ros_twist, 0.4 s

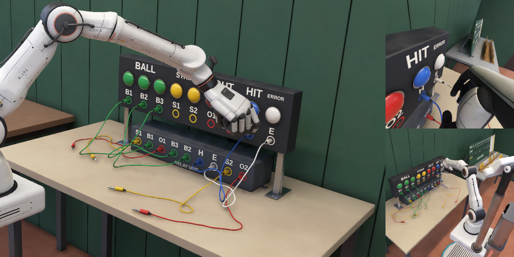R 730 -402 226, 38 6 -92, 12 -99 -2, 24, tips 24 35 155, 24 98 156, 9 62 105, -14 57 94, -31 56 85. Base. Camera -699 -1235 755, 78 55 -30, 60 -80 7

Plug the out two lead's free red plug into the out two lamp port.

twist: {linear: {x: -0.146, y: 0.035, z: -0.046}, angular: {x: 0.28, y: 0.44, z: 0.54}}
gripper: {position: 0.024}
thumb: {thumb_x: 0.000, thumb_y: 0.000, thumb_z: 0.000}
index: {index_x: 0.000, index_y: 0.000, index_z: 0.000}
middle: {middle_x: 0.000, middle_y: 0.000, middle_z: 0.000}
ring: {ring_x: 0.000, ring_y: 0.000, ring_z: 0.000}
little: {little_x: 0.000, little_y: 0.000, little_z: 0.000}
cmd_vel: {linear: {x: -0.001, y: 0.000}, angular: {z: 0.000}}
